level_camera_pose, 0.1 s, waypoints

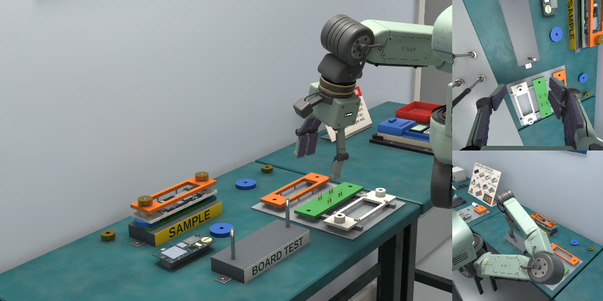R 160 445 1197, -15 97 21, -53 -26 81, 77. Base. Camera 616, -1 33 94, 100 4 0
R540611549485597521447474581077 B500500500

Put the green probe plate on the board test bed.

R550622576484594531432467566064
